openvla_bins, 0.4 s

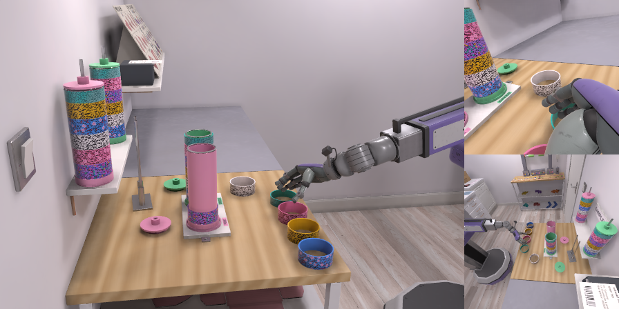R 163 108 1264, -70 71 -2, -35 -32 88, 93, tips 15 -7 122, 21 101 120, 3 102 123, -13 102 120, -28 100 100. Base. Camera 611, 0 -94 -34

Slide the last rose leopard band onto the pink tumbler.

169 126 122 128 129 126 255 128 128 128 128 128 128 128 128 128 128 128 128 128 128 128 128 128 128
